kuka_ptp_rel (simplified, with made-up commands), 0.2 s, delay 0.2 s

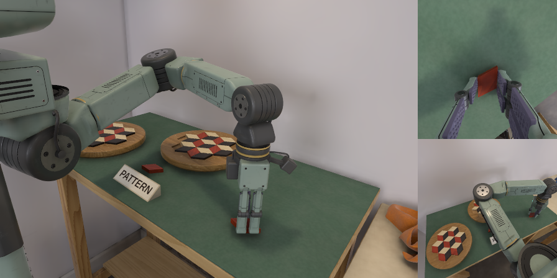R joints -10 106 83 121 73 87 -61, 469 -324 886, 0 0 -100, -77 -63 0, 34. Torso joints 615. Base. Camera 21 -563 1270, 73 56 -38, 62 -79 3

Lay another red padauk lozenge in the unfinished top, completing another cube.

PTP_REL {A1 -0.10, A2 0.65, A3 -1.06, A4 -0.40, A5 -1.09, A6 0.64, A7 0.23}
GRIP(25.4)
